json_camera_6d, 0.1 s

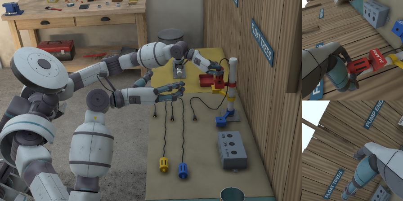R 48 -73 1309, 65 -46 60, 76 35 -55, 119, tips 21 -14 152, 30 130 154, 6 130 155. L 380 -170 1941, 95 13 28, -18 -50 84, 20, tips 24 -30 133, 26 -85 135, 9 -56 79. Base. Camera 1211, -7 -85 -53
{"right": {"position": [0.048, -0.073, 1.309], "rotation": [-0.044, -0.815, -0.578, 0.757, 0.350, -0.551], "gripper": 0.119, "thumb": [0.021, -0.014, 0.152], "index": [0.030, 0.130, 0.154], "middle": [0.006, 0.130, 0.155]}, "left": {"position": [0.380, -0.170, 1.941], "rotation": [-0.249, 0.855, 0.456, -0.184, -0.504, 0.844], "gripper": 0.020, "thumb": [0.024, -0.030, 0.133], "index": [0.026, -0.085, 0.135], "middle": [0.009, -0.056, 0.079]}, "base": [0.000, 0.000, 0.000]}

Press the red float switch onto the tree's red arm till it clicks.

{"right": {"position": [0.048, -0.073, 1.309], "rotation": [-0.044, -0.815, -0.578, 0.757, 0.350, -0.551], "gripper": 0.119, "thumb": [0.021, -0.014, 0.152], "index": [0.030, 0.130, 0.154], "middle": [0.006, 0.130, 0.155]}, "left": {"position": [0.380, -0.166, 1.943], "rotation": [-0.249, 0.855, 0.456, -0.184, -0.504, 0.844], "gripper": 0.004, "thumb": [0.026, -0.046, 0.128], "index": [0.029, -0.068, 0.129], "middle": [0.009, -0.056, 0.079]}, "base": [0.000, 0.000, 0.000]}
